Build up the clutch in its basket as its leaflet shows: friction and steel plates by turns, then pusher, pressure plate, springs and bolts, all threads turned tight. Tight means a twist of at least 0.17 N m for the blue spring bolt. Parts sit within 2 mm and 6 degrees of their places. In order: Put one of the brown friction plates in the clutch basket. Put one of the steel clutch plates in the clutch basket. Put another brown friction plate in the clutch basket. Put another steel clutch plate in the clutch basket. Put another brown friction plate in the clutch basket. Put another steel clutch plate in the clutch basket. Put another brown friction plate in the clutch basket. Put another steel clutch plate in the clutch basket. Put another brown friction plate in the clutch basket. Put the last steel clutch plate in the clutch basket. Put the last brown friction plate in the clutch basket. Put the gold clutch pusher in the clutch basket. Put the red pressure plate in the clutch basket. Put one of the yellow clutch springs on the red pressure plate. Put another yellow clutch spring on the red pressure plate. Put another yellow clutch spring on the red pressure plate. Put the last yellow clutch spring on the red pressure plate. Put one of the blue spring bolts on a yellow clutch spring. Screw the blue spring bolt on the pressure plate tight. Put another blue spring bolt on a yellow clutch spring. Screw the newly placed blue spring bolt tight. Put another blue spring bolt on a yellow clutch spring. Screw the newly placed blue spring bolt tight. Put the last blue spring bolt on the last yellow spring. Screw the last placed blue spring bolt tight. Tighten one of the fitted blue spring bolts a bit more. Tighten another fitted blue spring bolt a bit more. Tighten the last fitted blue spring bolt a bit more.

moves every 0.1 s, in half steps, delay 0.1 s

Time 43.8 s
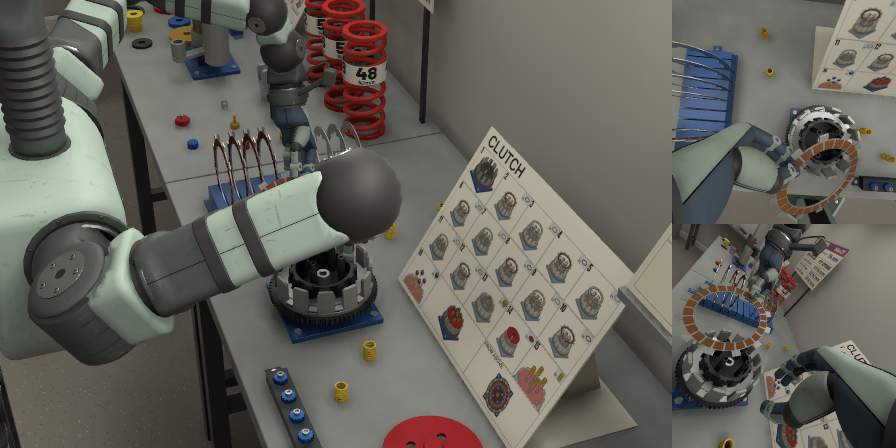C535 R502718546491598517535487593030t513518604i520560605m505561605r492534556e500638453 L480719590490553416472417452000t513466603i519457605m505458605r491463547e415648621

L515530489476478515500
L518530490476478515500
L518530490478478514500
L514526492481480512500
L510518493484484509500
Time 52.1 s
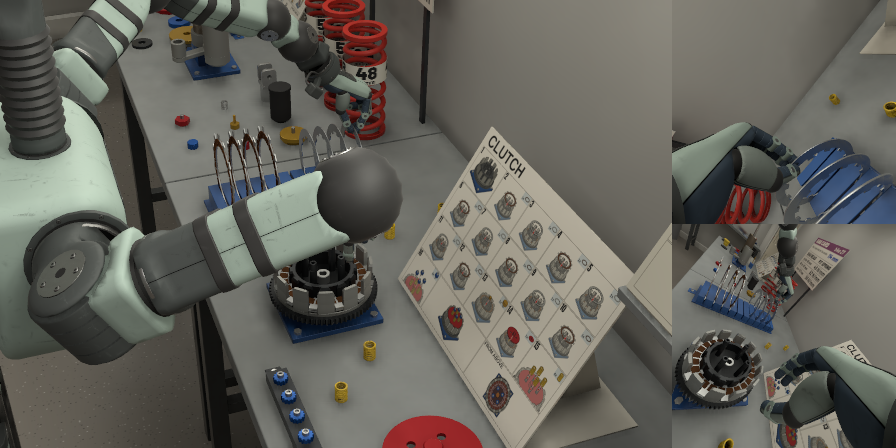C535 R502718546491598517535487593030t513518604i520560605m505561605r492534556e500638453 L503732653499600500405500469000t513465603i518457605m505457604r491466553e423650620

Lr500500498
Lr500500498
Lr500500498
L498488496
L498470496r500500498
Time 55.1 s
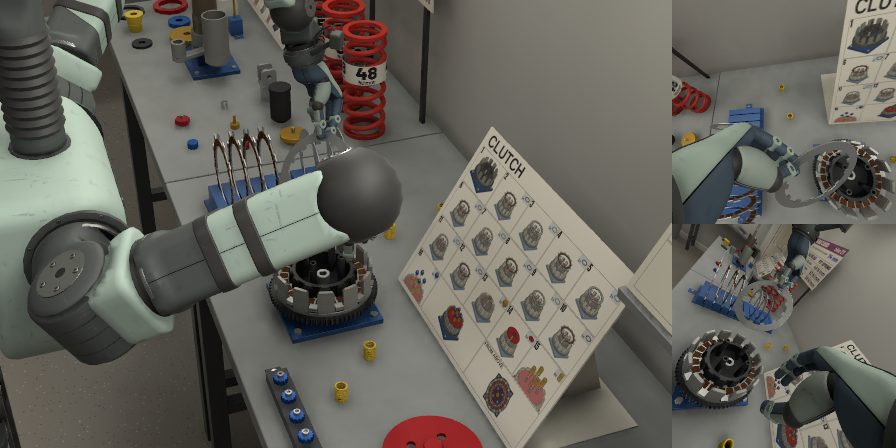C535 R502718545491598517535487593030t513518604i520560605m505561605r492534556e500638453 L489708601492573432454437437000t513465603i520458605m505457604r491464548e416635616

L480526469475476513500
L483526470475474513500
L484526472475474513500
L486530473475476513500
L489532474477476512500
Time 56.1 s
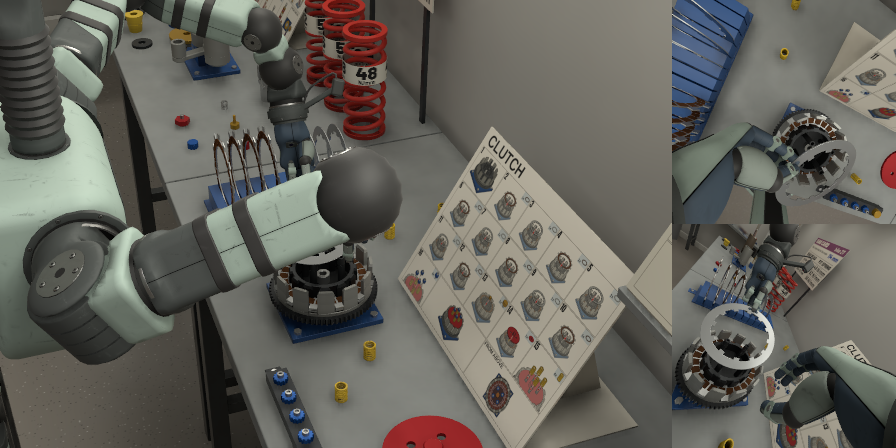C535 R502718546491598517535487593030t513518604i520560605m505561605r492534556e500638453 L484724587517537409498407462000t513465603i520457605m504457604r491464547e413650622

L503526486483484507500
L500514491489490505500
hold
L499500498500498500500
hold
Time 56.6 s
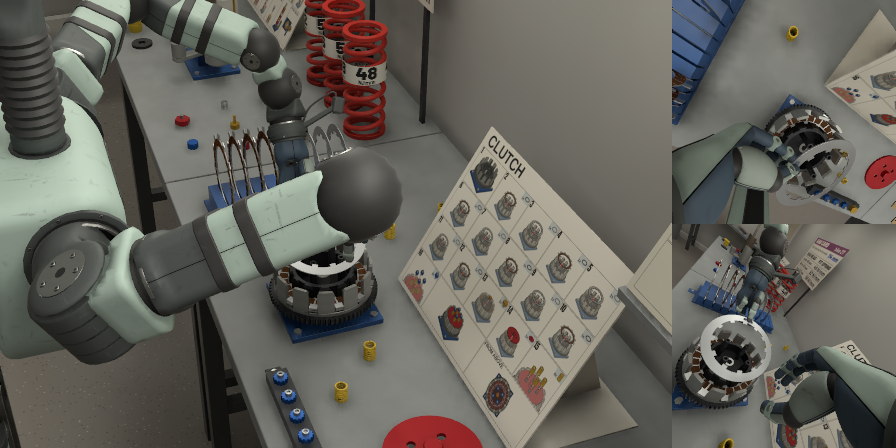C535 R502718545491598517535487593030t513518604i520560605m505561605r492534556e500638453 L485729585526528407506404473000t513465603i520457605m504457604r491464547e413656624

hold
L499508498503502501500
L502520499503502503500
L504528498503502503500
L504530498503502503500
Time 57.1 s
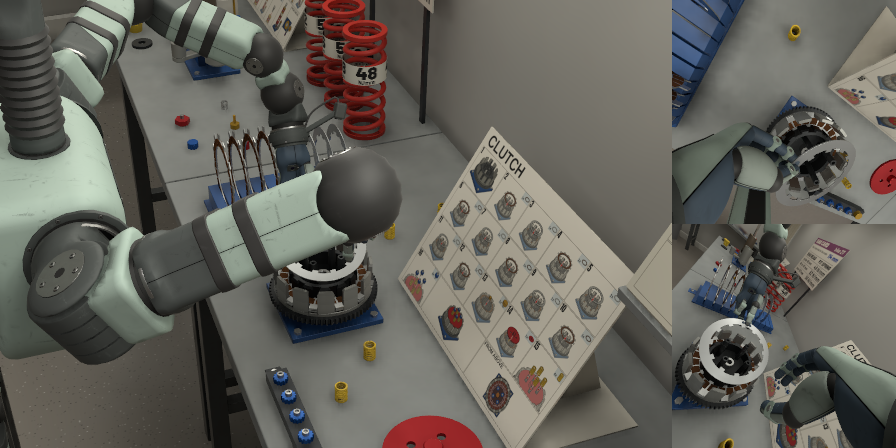C535 R502718545491598517535487593030t513518604i520560605m505561605r492534556e500638453 L486733585524530408508405471000t513465603i520457605m504457604r491464547e416656623

L501528497503502501500
L498522496
L498510496
hold
hold
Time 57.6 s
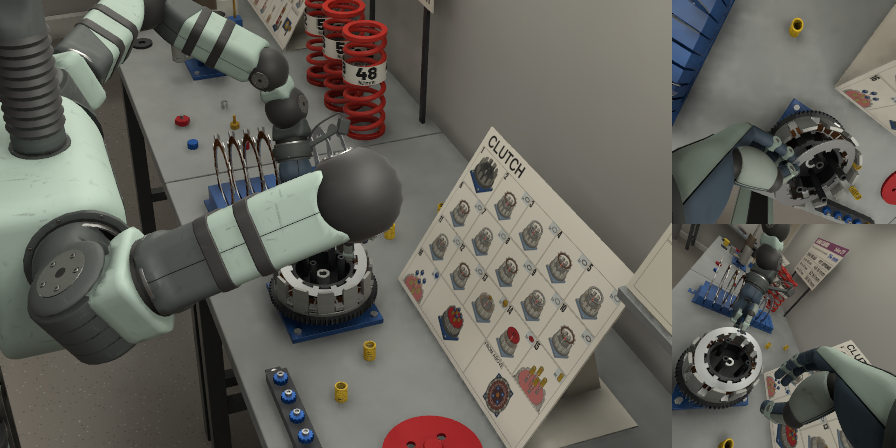C535 R502718546491598517535487593030t513518604i520560605m505561605r492534556e500638453 L486739585523531408508405470000t513465603i520457605m504457604r491464547e419658623

Lt502484493i497509496m500507496
Lt500501500i500501500m500501500
L498498501i500499500m500499500
L497496503
L497496508t500499499i500499499m500499499
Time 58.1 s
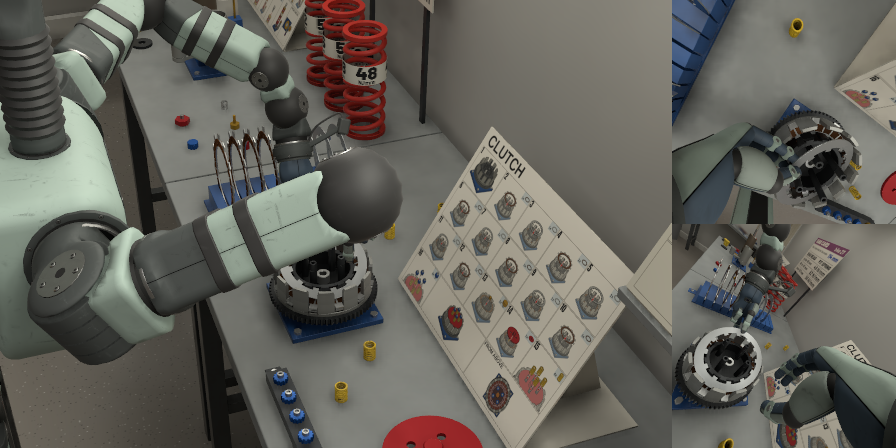C535 R502718545491598517535487593030t513518604i520560605m505561605r492534556e500638453 L486738585523531408508405470000t513468604i520456605m504455605r491464547e419658623

L494498511t500500499i500499500m500499500
L494498516t500504500i500495500m500495500
L494496520t500505500i500493500m500494500r500501504
L492492527t500504501m501495500r500501505
L490486533502500499500t500503501r500500505
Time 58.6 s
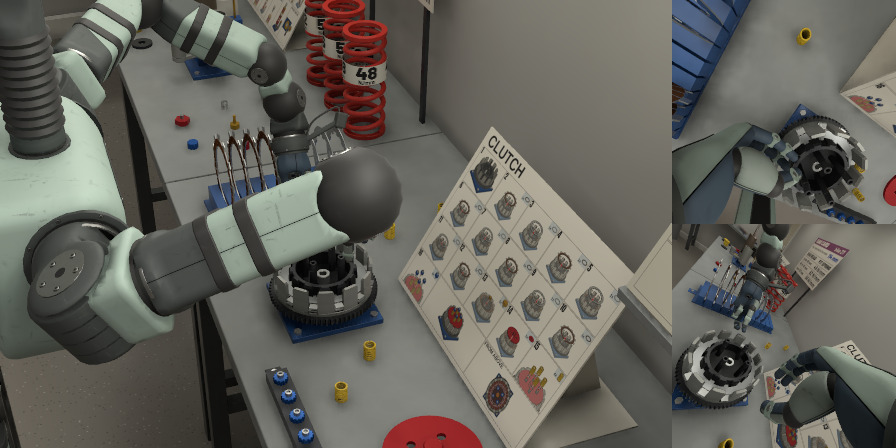C535 R502718546491598517535487593030t513518604i520560605m505561605r492534556e500638453 L485738591523531408508405470010t513472603i520450605m504450605r491465550e417657623

L490484526506504498500r500501505
L493484518511512495500
L493480518518518490500r500501503
L490476522521522489500e497482497
L489474524523524488500
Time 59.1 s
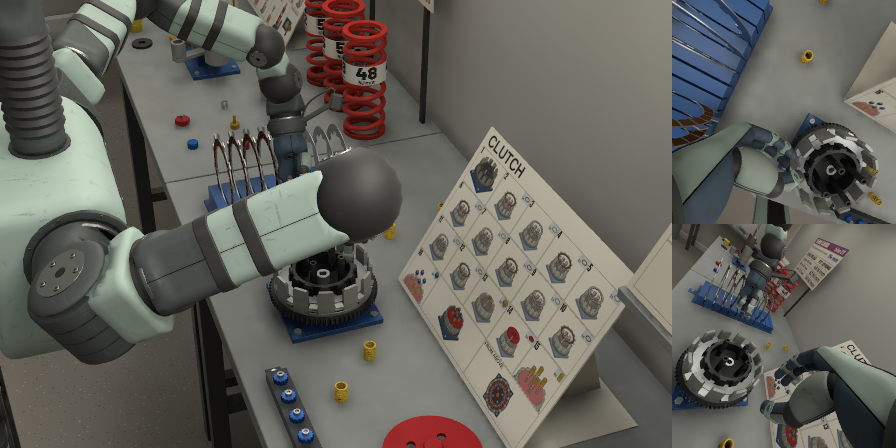C535 R502718545491598517535487593030t513518604i520560605m505561605r492534556e500638453 L482733598514541410497409458013t513474604i520448605m505449605r491466555e415653623

L488474527523526488500
L488476527523526488500
L488478527523524488500
L488478527523524488500
L487480525523524488500
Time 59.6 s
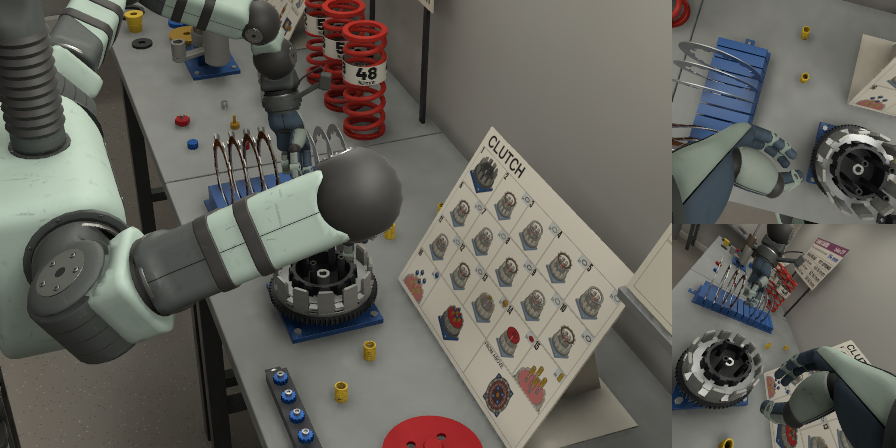C535 R502718545491598517535487593030t513518604i520560605m505561605r492534556e500638453 L479728606501558418477421444013t513474604i520448605m505449605r491466555e413648622

L489480524523526488500
L488482523523526488500
L488482523523524488500
L487482525523524488500
L485482526523524488500
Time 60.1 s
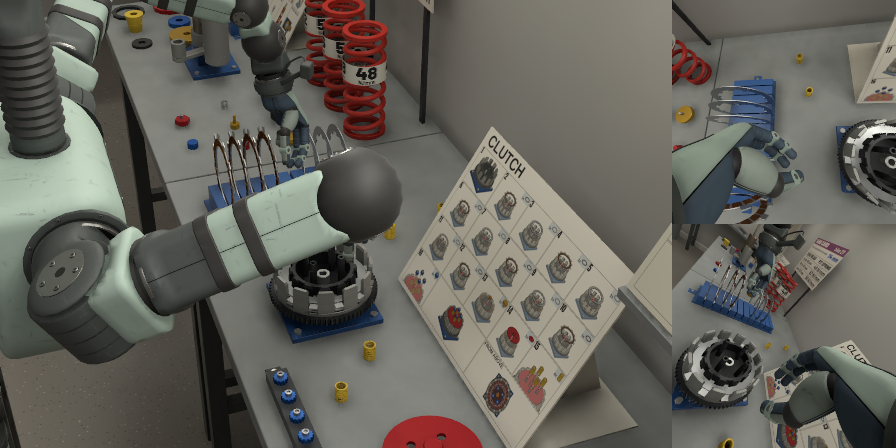C535 R502718545491598517535487593030t513518604i520560605m505561605r492534556e500638453 L476724614491575434454438436013t513474604i520448605m505449605r491466555e407643621

L485482526523524488500
L485484526523524488500
L486486523523526488500
L488486523523526488500
L487486521523524488500
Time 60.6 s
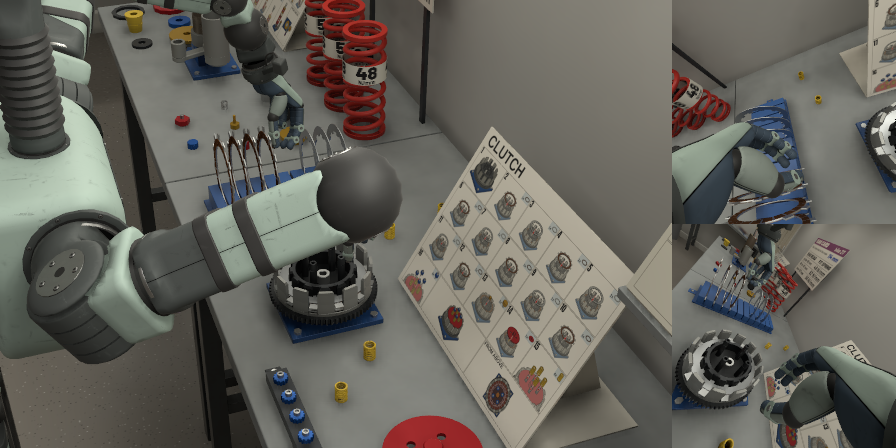C535 R502718546491598517534487593030t513518604i520560605m505561605r492534556e500638453 L472721622488589455432460439013t513474604i520448605m505449605r491466555e399643622

L486486519523524488500
L485488520523524488500e462538508
L482488529523524488500e457562512
L479486537523524488500e456574510
L480490535523524488500e464584507
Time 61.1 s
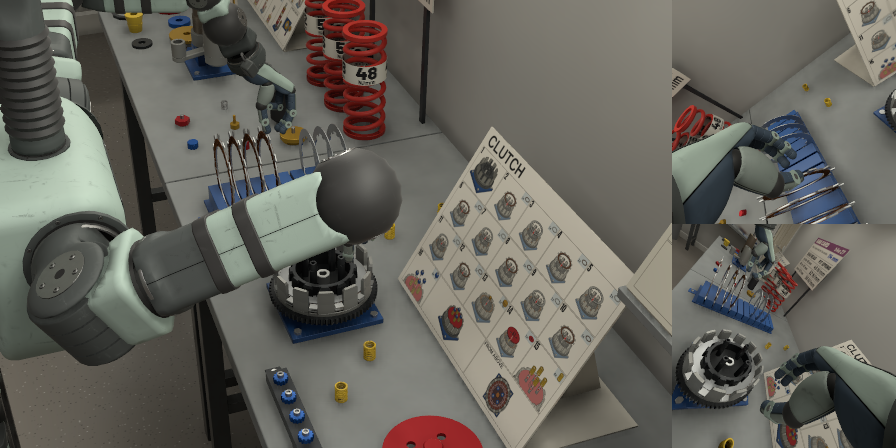C535 R502718545491598517535487593030t513518604i520560605m505561605r492534556e500638453 L469718631491597479415482450013t513474604i520448605m505449605r491466555e387653623

L482494529521526489500
L484500522520524491500
L487504514518520492500e484564494
L490510511513512494500e486540493
L491514508506506498500e487518495
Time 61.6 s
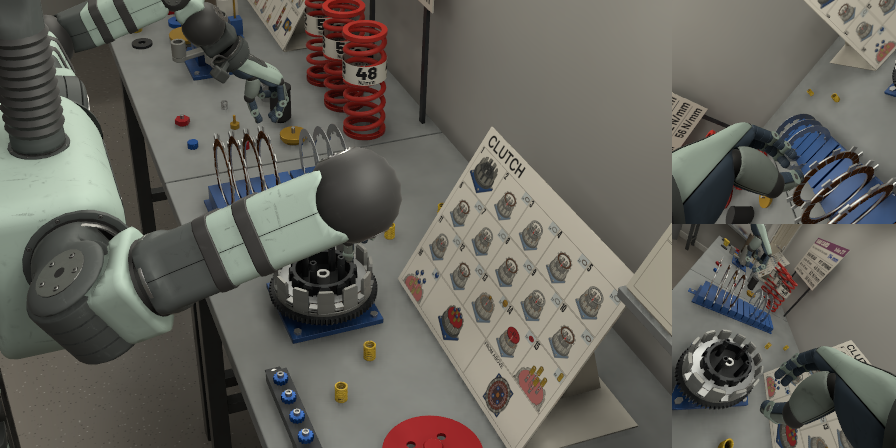C535 R502718546491598517535487593030t513518604i520560605m505561605r492534556e500638453 L465718639499600499406499467013t513474604i520448605m505449605r491466555e380676623

L495508504e495506498
hold
hold
hold
L500514496502500499500
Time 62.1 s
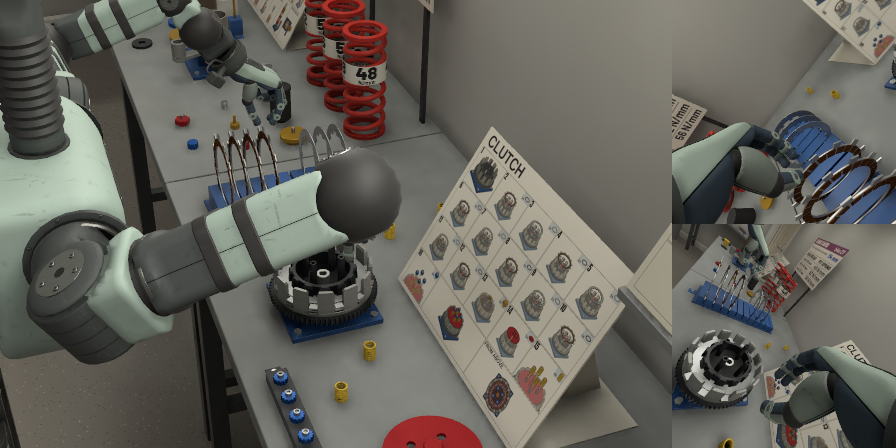C535 R502718545491598517535487593030t513518604i520560605m505561605r492534556e500638453 L464720640500600500405500469013t513474604i520448605m505449605r491466555e378679623

L500530496e490498498
L501536497e488492498
L499532498t500498500m500501500e496492500
L499520498t500495500i499504500m500504500e496494500
hold
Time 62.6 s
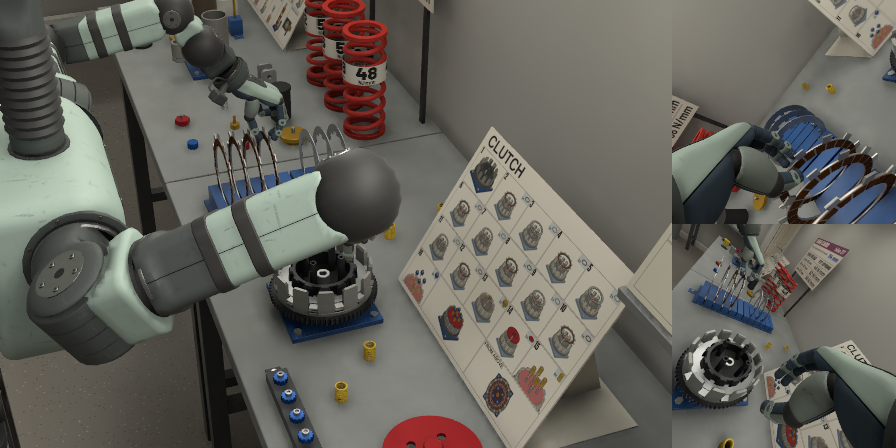C535 R502718546491598517535487593030t513518604i520560605m505561605r492534556e500638453 L465728640500600500405500469010t513472604i520449605m505450605r491466555e376679622

Lt500495500i500504500m500504500
L498498496t500496500i500504500m500504500
Lt500496500i500504500m500504500
Li500504500m500502500
Lt500499499m501500500
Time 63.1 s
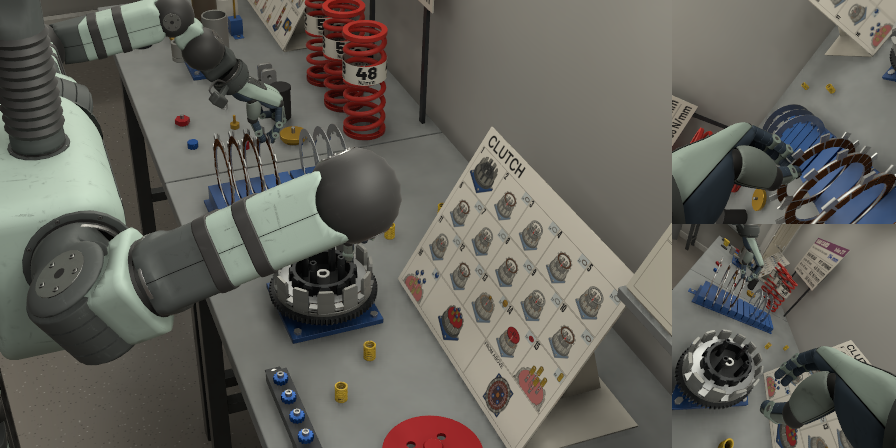C535 R502718545491598517535487593030t513518604i520560605m505561605r492534556e500638453 L465728640500600501405500469001t513468605i520454605m505455605r491466555e376679622

Lt501485494i498505498m500506497r500500499
Lt503473486i497511494m499512493r500500497
Lt505466480i496516492m498516490
Li496516491
Li496516492r500500498
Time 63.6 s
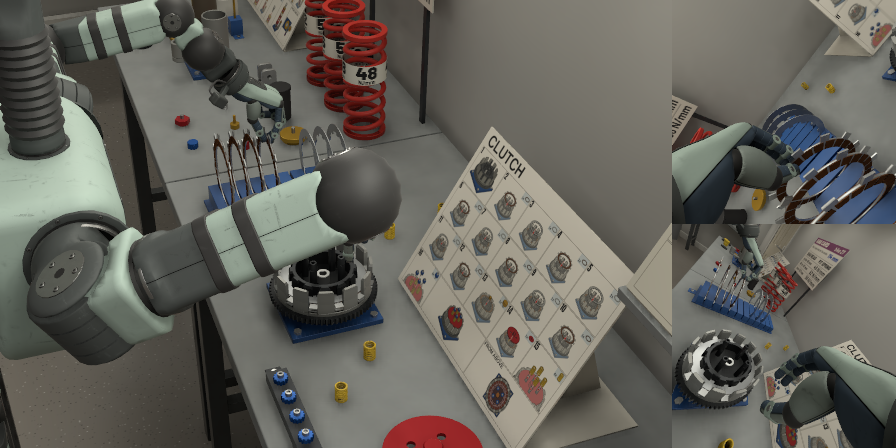C535 R502718546491598517535487593030t513518604i520560605m505561605r492534556e500638453 L465729640500600501405500469000t513465604i520455605m506455605r491466553e376679622

L498494496r500500498
L498480496r500500498
L499464498
L499450498r500500498
L499444492
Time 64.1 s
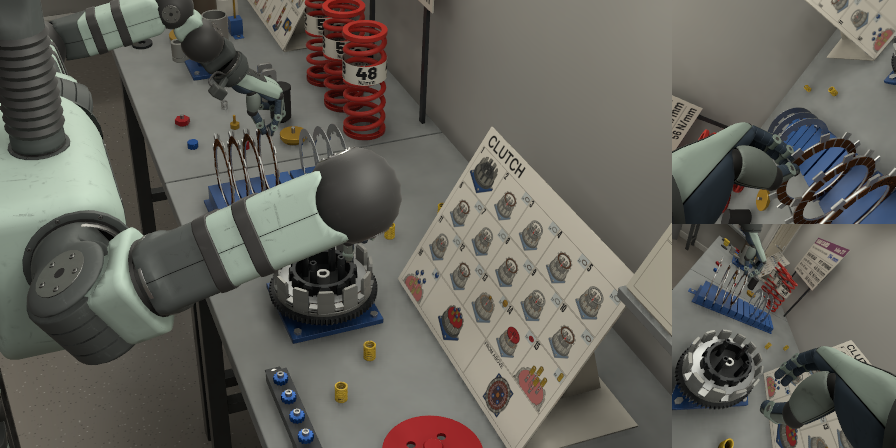C535 R502718546491598517535487593030t513518604i520560605m505561605r492534556e500638453 L465723640500600501405500468000t513465604i521456605m506455605r492466550e376678622

L505444476
L511446460m498516490r500499498
L519446437
L524442420
L523442412
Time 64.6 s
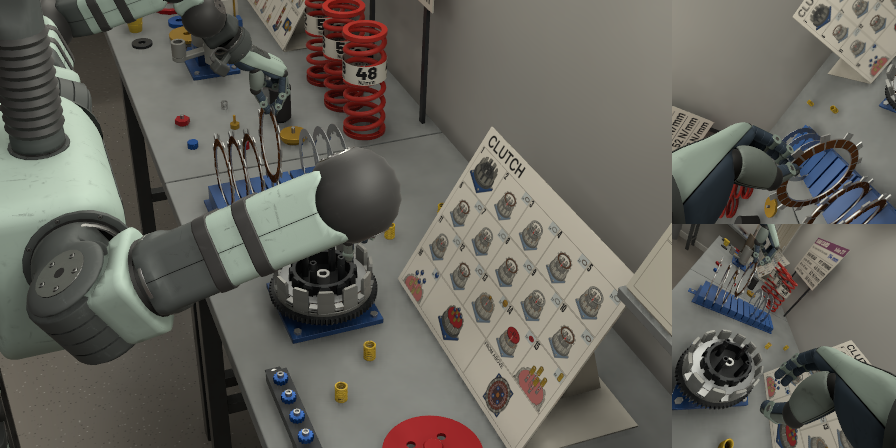C535 R502718546491598517535487593030t513518604i520560605m505561605r492534556e500638453 L468709630500600501405500469000t513465604i521456605m506455605r491465547e380669624

L520446415498500501500r500499499
L512460432493496503500e532444497
L502474449487490506500
L493486459482484510500
L487490464480480513500
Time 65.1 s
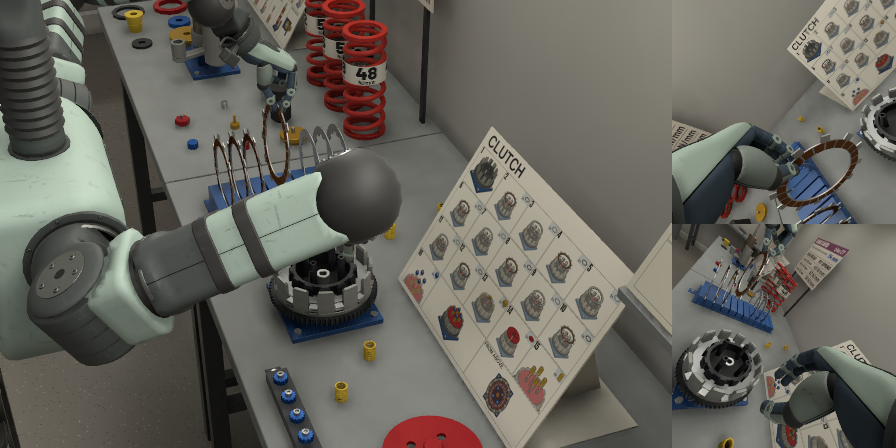C535 R502718546491598517535487593030t513518604i520560605m505561605r492534556e500638453 L471698610495600492408493462000t513465604i521456605m506455605r491464546e390650623

L487500464476478515500
L491510465476476515500
L496516471476476515500
L501518478476478515500
L502520480476478515500
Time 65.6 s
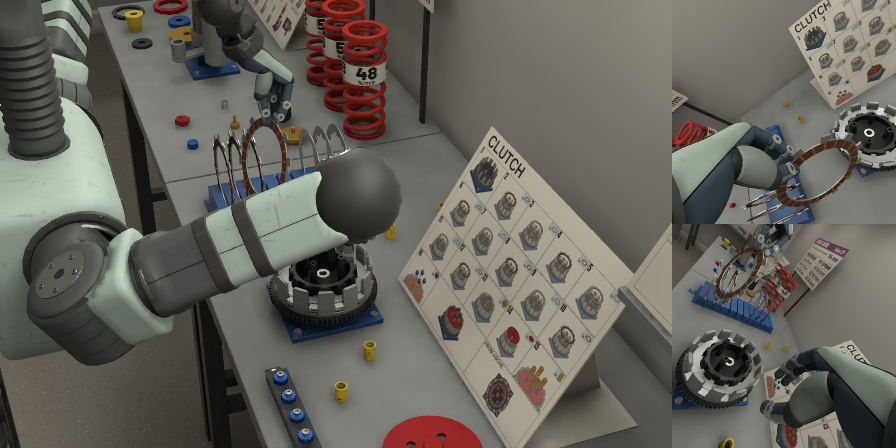C535 R502718545491598517535487593030t513518604i520560605m505561605r492534556e500638453 L469700602487594470419472448000t513465604i521456605m506455605r491464546e394645622

L505520481475476513500
L506524480475476513500e523490497
L508526479476478515500e526488495
L510526478476478515500
L513530479476476515500
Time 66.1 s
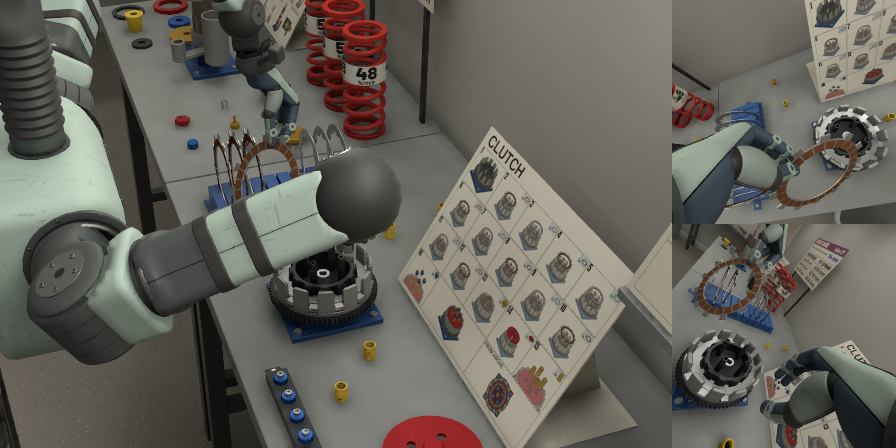C535 R502719545491598517535487593030t513518604i520560605m505561605r492534556e500638453 L471707596483582445437448442000t513465604i521456605m506455605r491464546e400643622

L514532481476476515500
L514532481476476515500
L516532482477478512500t506469482
L517534484477478512500
L516532487476476515500
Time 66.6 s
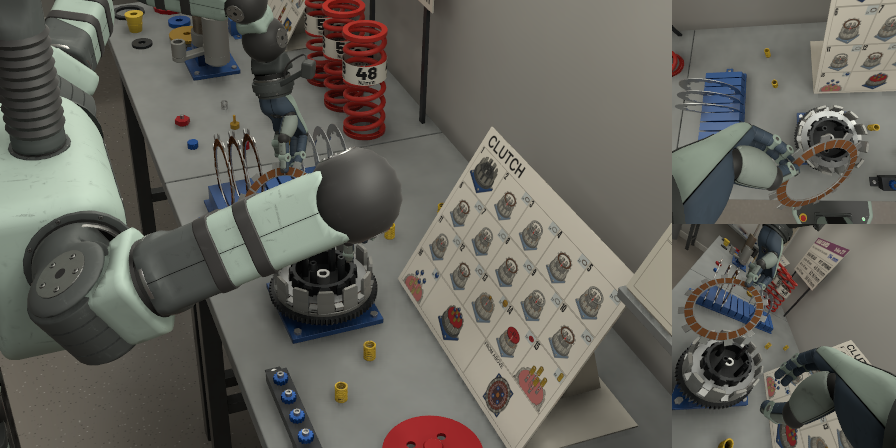C535 R502718546491598517535487593030t513518604i520560605m505561605r492534556e500638453 L476716591488564424459427445000t513465604i521456605m506455605r491464546e408645622

L515528489476476515500
L516526491476478515500
L516528491476478515500
L518528490478476514500
L518528492478476514500
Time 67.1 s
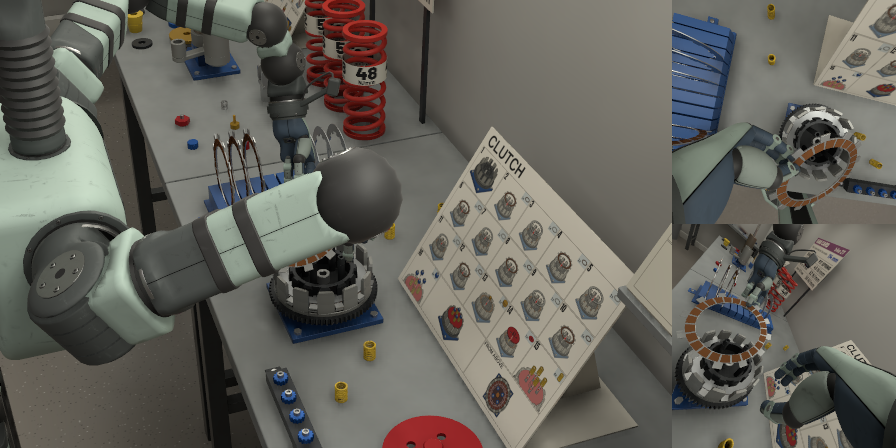C535 R502718546491598517535487593030t513518604i520560605m505561605r492534556e500638453 L482723588498543410483411458000t513465604i521456605m506455605r491464546e414651622

L518528492475478513500
L517528493477478512500
L513522494482482510500
L511516495488488507500
L505506496493494505500
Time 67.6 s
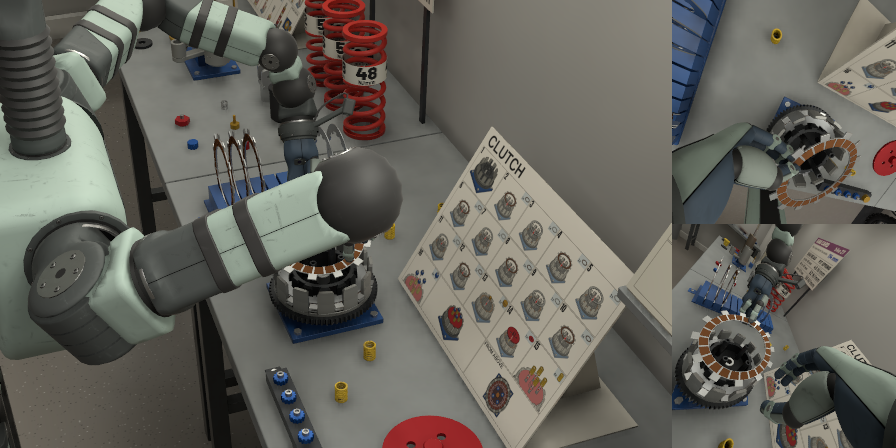C535 R502718546491598517535487593030t513518604i520560605m505561605r492534556e500638453 L487730586512525404500403475000t513465604i521456605m506455605r491464546e419658622

L498500496498496501500
hold
hold
L504506498503506501500
L508514499504512500500
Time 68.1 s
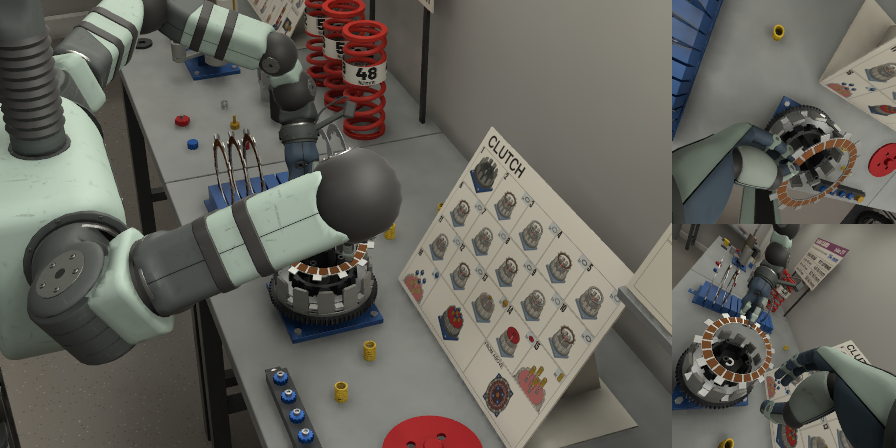C535 R502718545491598517535487593030t513518604i520560605m505561605r492534556e500638453 L487731586514524404502403476000t513465604i521456605m506455605r491464546e419659623

L508518499504512500500
L504520498503510501500
L499522498503506501500
L499520498
L498512496
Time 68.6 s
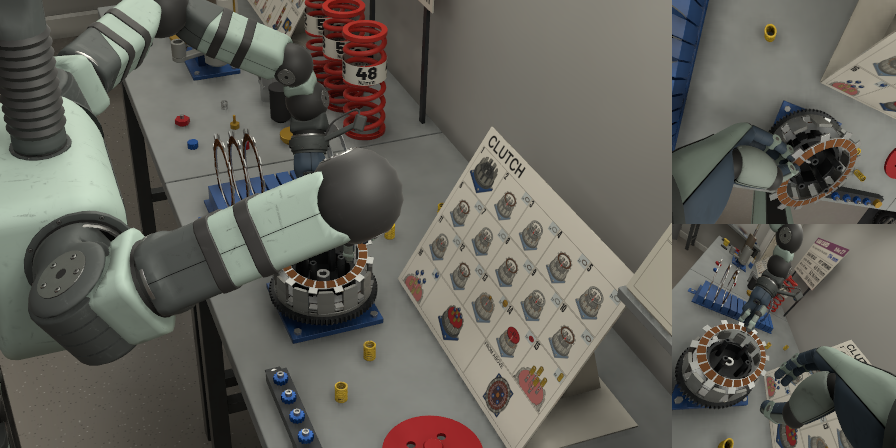C535 R502719545491598517535487593030t513518604i520560605m505561605r492534556e500638453 L489737587505527404501404473000t513465604i521456605m506455605r491464546e427660620

hold
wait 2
L498498501t503483492i497509496m499509495
L499498503t501500500i500501500m500501500
L499498507t500501500i500499500m500499500
L497498514
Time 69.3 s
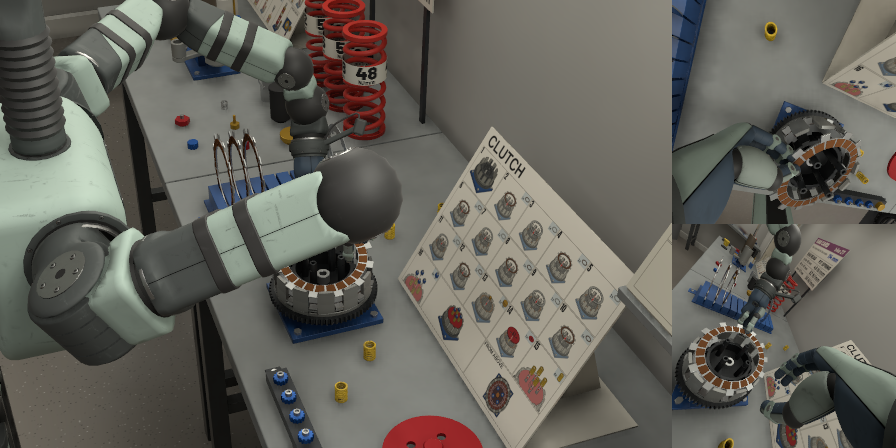C535 R502718545491598517535487593030t513518604i520560605m505561605r492534556e500638453 L489738587505527404501404473000t513467604i521455605m506455605r491464546e428661620

L498496520t500499499i500499499m500499499
L497494528t500500499i500499500m500499500
L497488534t500505500i500495500m500495500
L497484538t499506500i500495500r500501504
L498488531505506496500t499505501m499496500r500502505
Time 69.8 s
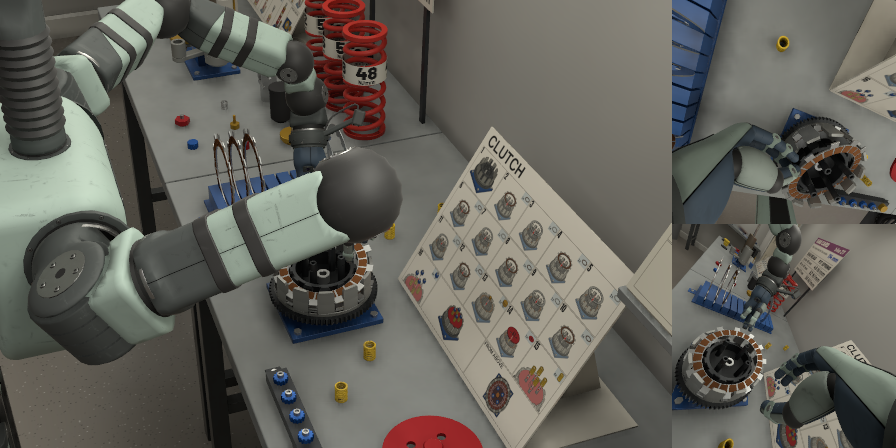C535 R502718546491598517535487593030t513518604i520560605m505561605r492534556e500638453 L488737594506527404501404473003t514468604i521453605m506452605r491464546e428660620

L503490523512512493500r500502506
L507488525519516488500i499499501r500501505
L505484533521520484500t500501500r500500504
L506484534524524485500
L506484534526524484500
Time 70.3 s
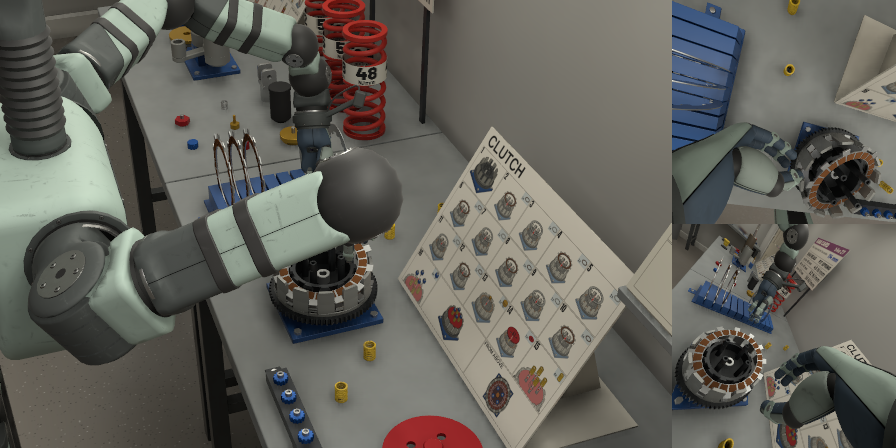C535 R502718545491598517535487593030t513518604i520560605m505561605r492534556e500638453 L489734603497538408488408463012t513473604i520448606m505449605r492466554e430655618

L506484534525524483500
L506484534525524483500
L506484534525524483500
L506484534524522485500
L506484534524522485500
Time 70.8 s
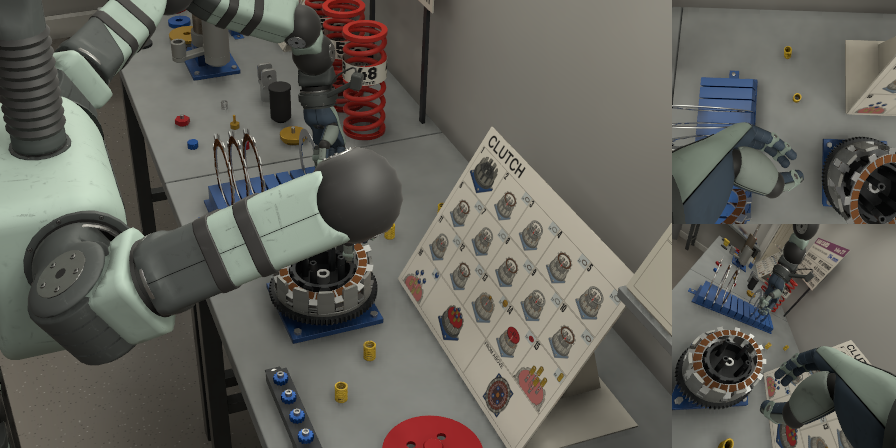C535 R502718546491598517535487593030t513518604i520560605m505561605r492534556e500638453 L491731614485560422464423447013t513473604i520448606m505448605r491466555e431648615

L506484534525524483500
L505484533525524483500
L504484533523522483500
L504484533523522483500
L505486533525524483500e487496506
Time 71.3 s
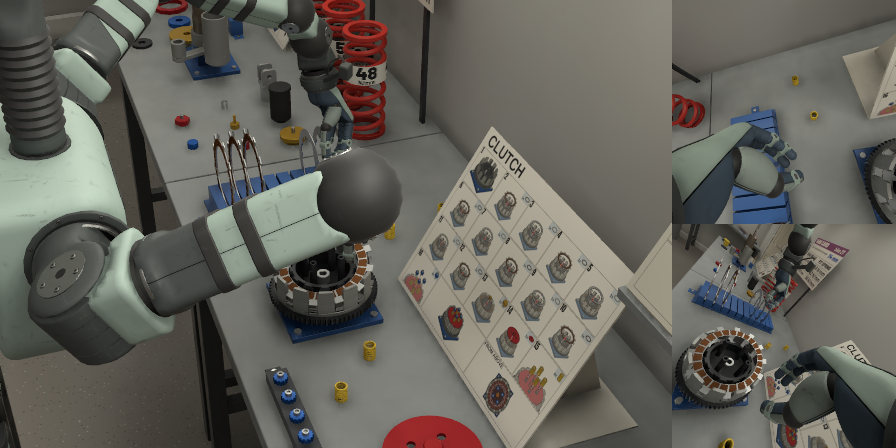C535 R502718545491598517535487593030t513518604i520560605m505561605r492534556e500638453 L493728625481579442441443442013t513473604i520448606m505448605r491466555e429643614

L504486533526524484500
L504486533524522485500
L504486533523522483500
L503486532525524483500
L502486530525524483500
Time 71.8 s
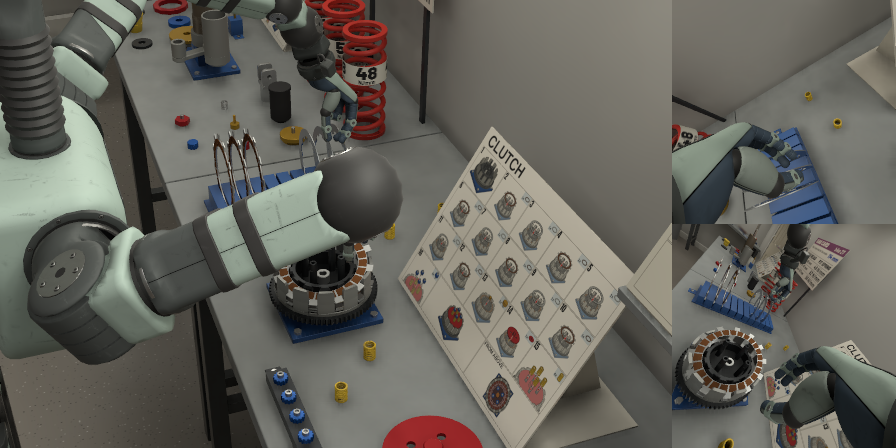C535 R502718545491598517535487593030t513518604i520560605m505561605r492534556e500638453 L495725636484593466421468447013t513473604i520448606m505448605r491466555e423641616

L501488528523522483500
L502490525524522485500
L501492522524522485500
L500494515521520484500
L499496513517516488500
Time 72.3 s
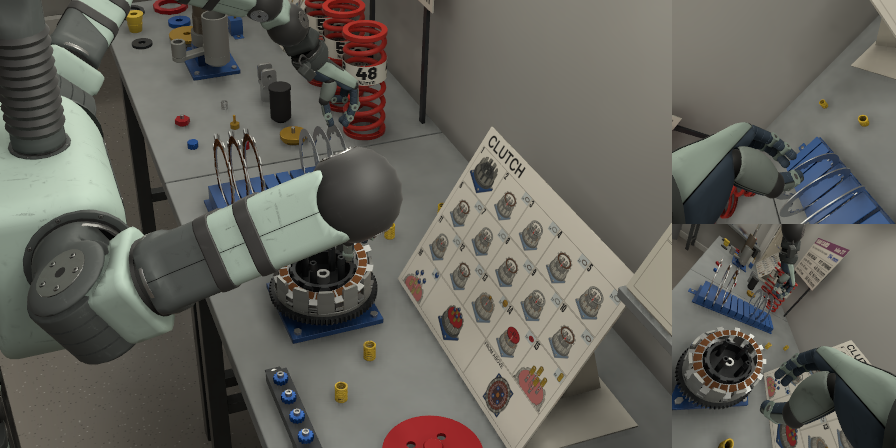C535 R502718546491598517534487593030t513518604i520560605m505561605r492534556e500638453 L496723645494599492408492462013t513473604i520448606m505448605r491466555e416640618

L500502520510510493500
L502506525
L502506514
L501500502
hold
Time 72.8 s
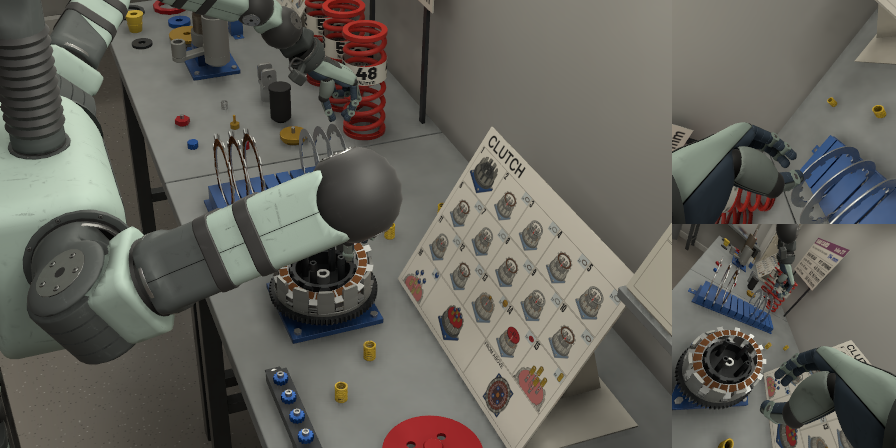C535 R502718546491598517535487593030t513518604i520560605m505561605r492534556e500638453 L497724651500600500405500469013t513473604i520448606m505448605r491466555e415642619

hold
hold
hold
L498500481t500503500i500496499m500496500
L499500457501500497500t500505500i500495499m500495500
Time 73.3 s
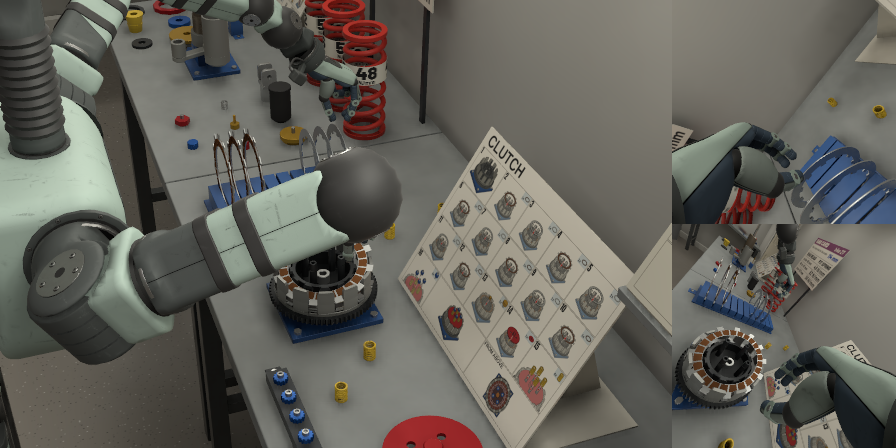C535 R502718545491598517535487593030t513518604i520560605m505561605r492534556e500638453 L497724651500600500405500469013t513473604i520448606m505448605r491466555e415642619

L498500431501500493500t500504500i500496500
L497502412501498493500e483496501
L498502400501498493500e491496500
L500502393503500492500
L501502391503500492500
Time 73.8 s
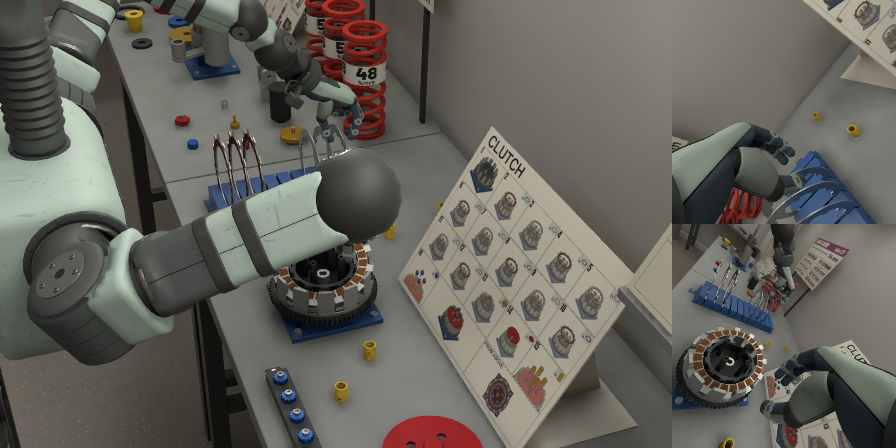C535 R502718545491598517535487593030t513518604i520560605m505561605r492534556e500638453 L497725631505600501405505468021t513478604i520444605m505444605r491466555e411641619

L500504389500500491500
L500504389500500491500
L499504392501500493500
L499504396503500492500
L500506404502500490500e566490467
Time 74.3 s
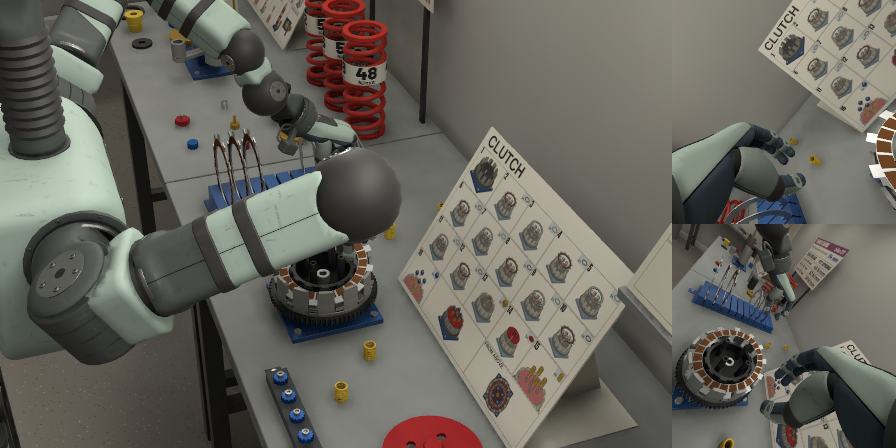C535 R502718545491598517535487593030t513518604i520560605m505561605r492534556e500638453 L498726602513599504406513468022t513478604i520444605m505444605r491466555e419636615

L499510426e559498470
L499512452
L499508477
hold
L497498499
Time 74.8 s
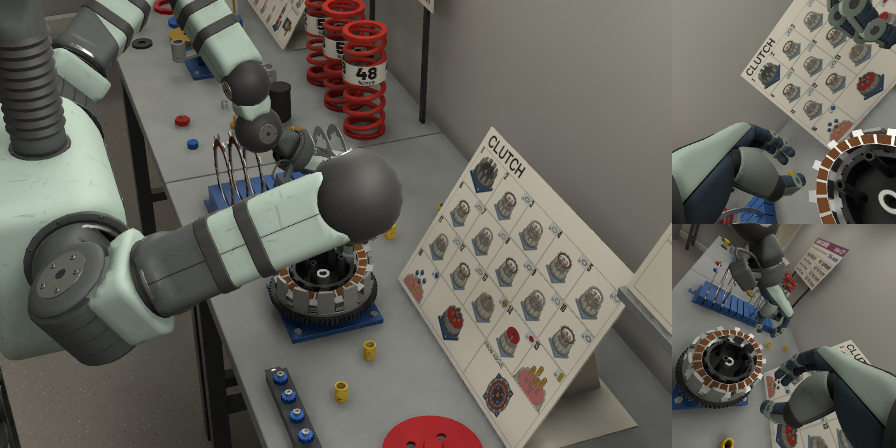C535 R502718545491598517535487593030t513518604i520560605m505561605r492534556e500638453 L498729585517598505407518468022t513478604i520444605m505444605r491466555e433634608

hold
hold
hold
hold
L498498501
hold
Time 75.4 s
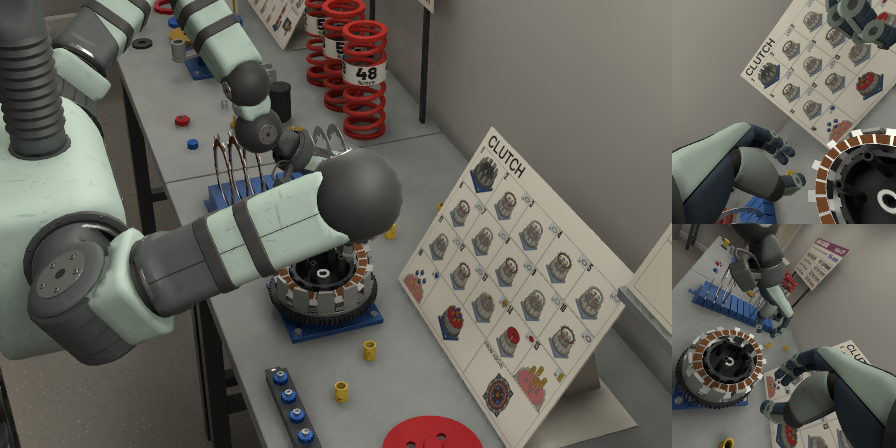C535 R502718545491598517535487593030t513518604i520560605m505561605r492534556e500638453 L498729585517598505407518468022t513478604i520444605m505444605r491466555e433634608

hold
hold
L499514498
L498528496
L498534496503500501500
L499532498
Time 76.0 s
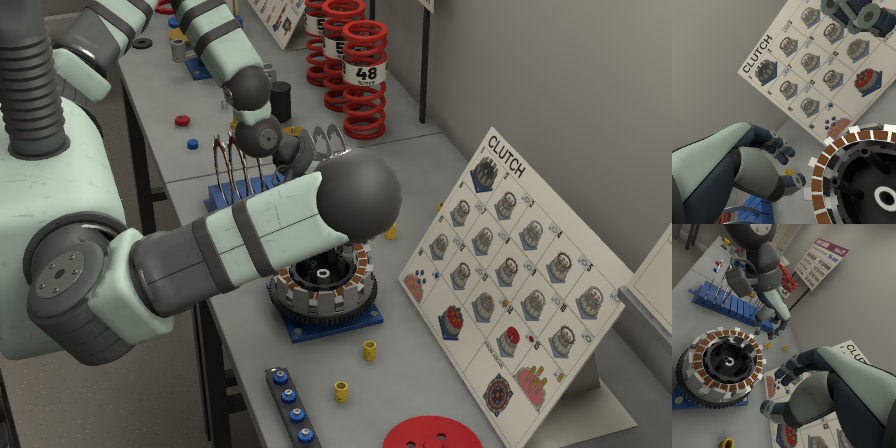C535 R502718545491598517535487593030t513518604i520560605m505561605r492534556e500638453 L498733585517598505407518468022t513478604i520444605m505444605r491466555e436637608

L498524496
L497514497
L497508499
L497508499
L497508499
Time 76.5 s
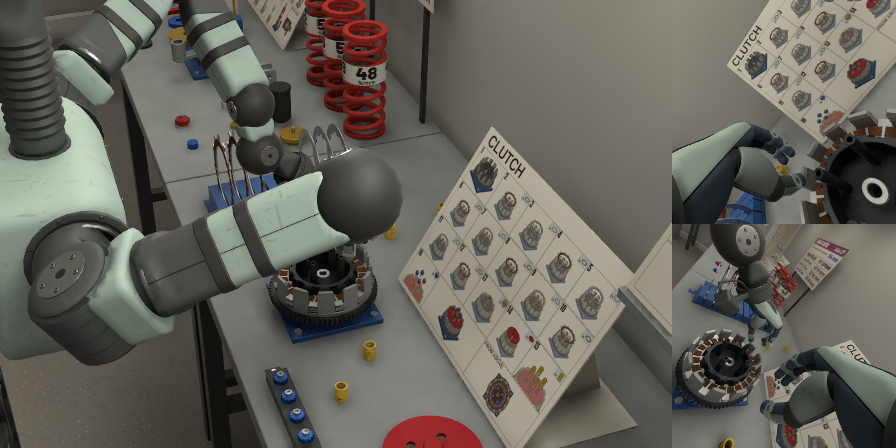C535 R502718545491598517535487593030t513518604i520560605m505561605r492534556e500638453 L498738585516598506407517468022t513478604i520444605m505444605r491466555e438640608

L499508498
hold
hold
hold
L497482499501502502500
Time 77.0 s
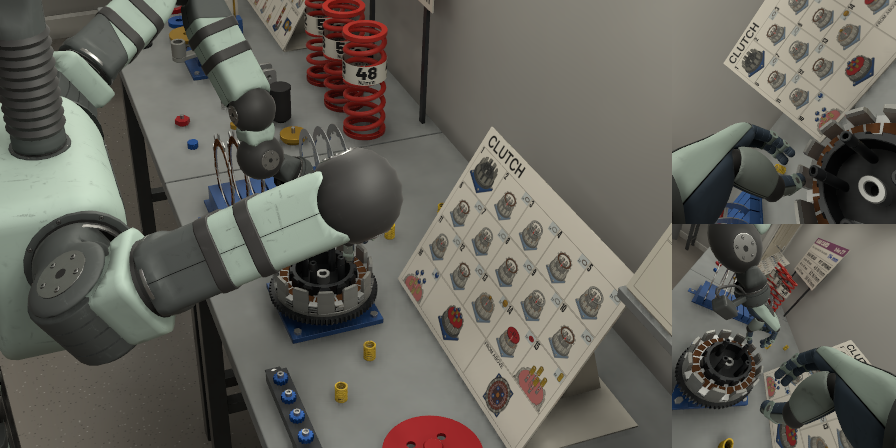C535 R502718545491598517535487593030t513518604i520560605m505561605r492534556e500638453 L498740585516598506407517468022t513478604i520444605m505444605r491466555e439642608

L498466501499500503500t500498500i500502500m500501500
L499454513498500505500t500496500i500504500m500504500
L498448531t500496500
L498448555500500504500t500496499i500502499m500501499e435482526
L497452573498500505500t501487496i499506498m500505498r500500498e427494532
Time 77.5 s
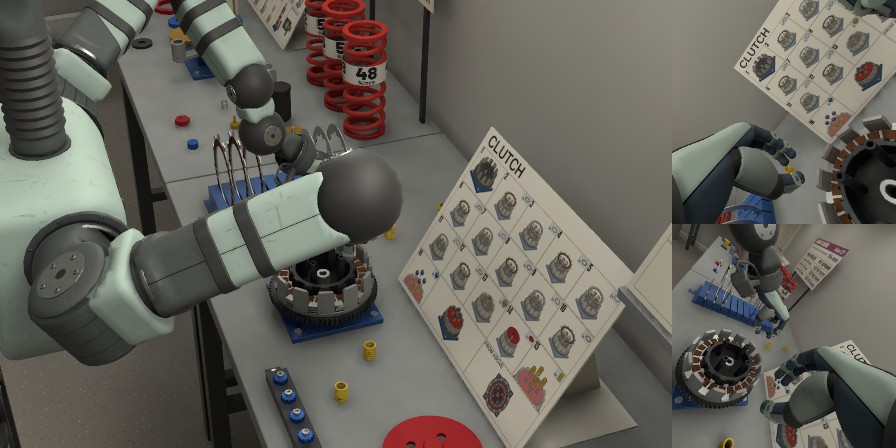C535 R502718545491598517535487593030t513518604i520560605m505561605r492534556e500638453 L498731588514599505406514469016t513475604i520447605m505446605r491466555e431635609

L498458586498500505500t500501500i501500500m500499500r500500501e429502528
L498466590499500507500t500496499i500503500m500503500r500500499e442506523
L498472592499500507500t501491497i499505499m500505499r500500498
L498478592498500505500t502485494i499508497m500508497
L498482592498500505500t500505502i500498501m500498501r500500501
